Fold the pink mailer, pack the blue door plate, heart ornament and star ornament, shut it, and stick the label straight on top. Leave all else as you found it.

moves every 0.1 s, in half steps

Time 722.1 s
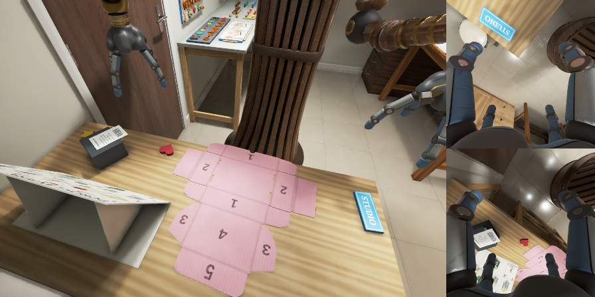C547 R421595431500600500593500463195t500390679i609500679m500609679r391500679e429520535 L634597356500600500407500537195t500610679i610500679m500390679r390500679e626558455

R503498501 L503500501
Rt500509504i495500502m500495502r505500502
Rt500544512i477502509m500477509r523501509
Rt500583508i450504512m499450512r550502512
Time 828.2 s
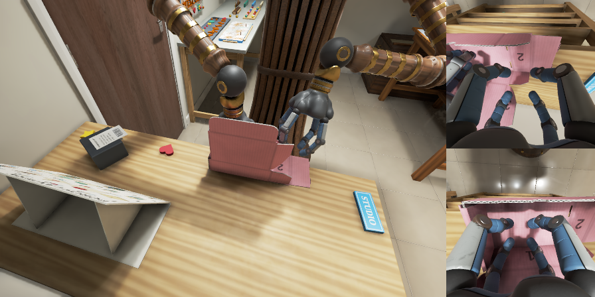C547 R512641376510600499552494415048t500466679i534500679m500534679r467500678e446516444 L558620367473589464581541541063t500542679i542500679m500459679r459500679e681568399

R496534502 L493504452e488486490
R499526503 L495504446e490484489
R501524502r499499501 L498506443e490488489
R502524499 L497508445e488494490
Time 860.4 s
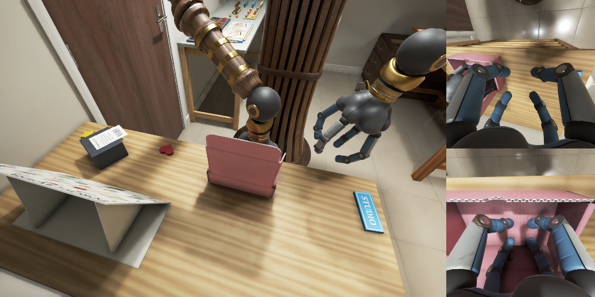C547 R525642354500600501548501412048t500466679i533500678m500534679r467500679e469521425 L580608355473596504585522547067t500543679i543500679m500456679r457500679e695535391

R506500436 L514504399494504510500e484510495
R505498444 L511504398494504510500e475512490
R504498455 L507506400494504510500e470514489
R496496475498498501500 L505504412495504507500e463510485
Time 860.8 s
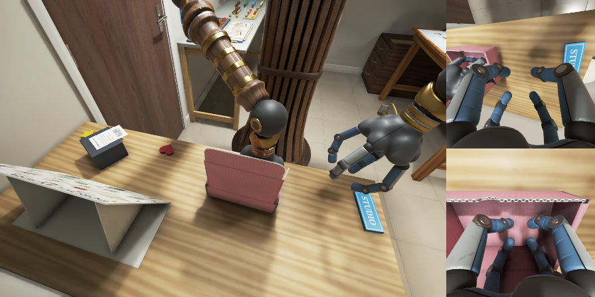C547 R527642339501600501547500412048t500466679i533500678m500534679r467500679e478525420 L583610330465594502585530543067t500543679i543500679m500456679r457500679e692537390

R488490499498496501500 L503504436496502505500
R480472513498496501500 L498500465
R474448515
R479426515e472458512
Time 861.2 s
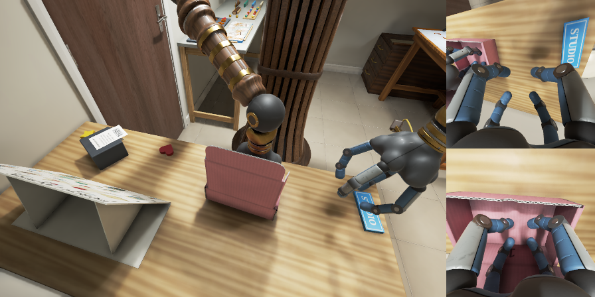C547 R524638339500600500549500413048t500466679i533500678m500534679r467500679e474521422 L583610320463593501585533542067t500543679i543500679m500456679r457500679e688537388

R489414519e476450510 L500498504
R497430517e484464508
R500468509e498490501
R499494503e507502496
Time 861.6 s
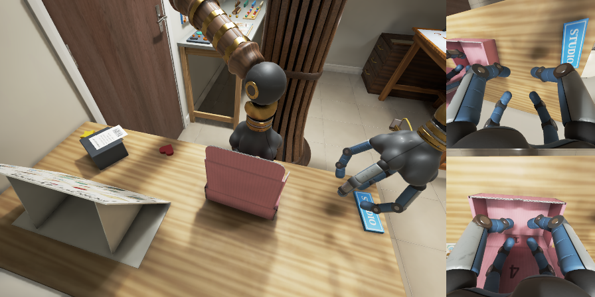C547 R522622342500600499549499413048t500466679i533500678m500534679r466500679e469511424 L583610320463593501585533542067t500543679i543500679m500456679r457500679e688537388

R499502503
hold
hold
hold
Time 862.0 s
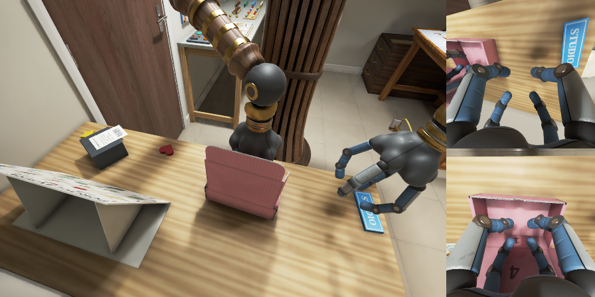C547 R522623342500600500549500413048t500466679i533500678m500534679r466500679e470511424 L583610320464593501585533542067t500543679i543500679m500456679r457500679e688538388

R498498505 L498496505
R496498506
hold
hold
